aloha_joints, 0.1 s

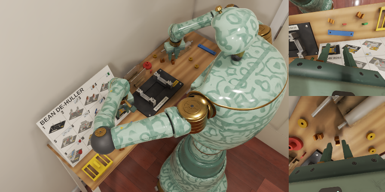R joints 66 45 -89 96 95 -89 112, 440 -236 51, 0 0 -100, -52 -85 0, 30. L joints 85 61 -101 120 104 -91 -111, 372 268 138, -1 0 -100, 34 94 -1, 40. Torso joints 434. Base. Camera -138 708 1286, 36 -42 -83, -76 -65 0
[1.479, 1.057, -1.769, 2.095, 1.817, -1.585, -1.946, 0.36, 1.155, 0.786, -1.545, 1.678, 1.655, -1.557, 1.947, 0.27, 0.434, 0.000, 0.000, 0.000]

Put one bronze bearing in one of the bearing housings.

[1.479, 1.057, -1.769, 2.095, 1.817, -1.585, -1.946, 0.36, 1.139, 0.778, -1.547, 1.662, 1.636, -1.539, 1.945, 0.27, 0.434, 0.000, 0.000, 0.000]
